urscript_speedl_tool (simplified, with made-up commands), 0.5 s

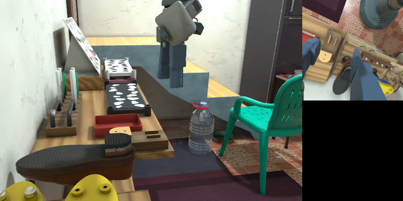R 63 169 631, 2 100 -6, 33 -7 -94, 68. Camera 378, 0 33 95, 100 -1 0

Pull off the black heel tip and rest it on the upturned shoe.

speedl(in_tool([-0.207, 0.089, 0.068, -0.06, -0.01, 0.19]), a=5)
rq_move(62)
